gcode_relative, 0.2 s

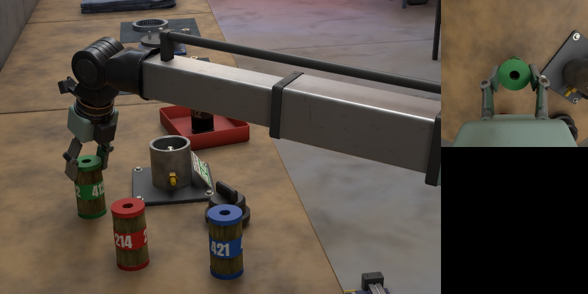R 623 754 95, 29 21 -93, 58 -81 0, 52. Base. Camera -599 632 646, 91 -9 -40, -12 -99 -3

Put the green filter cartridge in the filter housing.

G91 G1 X0.0 Y0.0 Z2.7 A0.0 B0.0 C0.0 S41.7
